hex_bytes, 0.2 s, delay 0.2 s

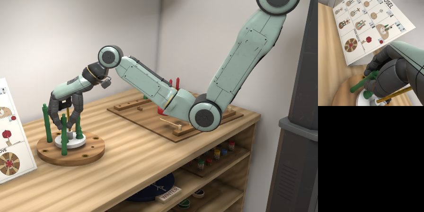R -260 594 1314, -8 100 -1, -99 -8 -14, 6, tips 19 43 147, 31 69 150, 7 68 149, -14 52 67. Base. Camera 726, 3 36 93, 100 -7 0

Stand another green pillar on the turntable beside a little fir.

8007FE7CC800800800EE57F37A781A80282F81380083D814800800800800800800
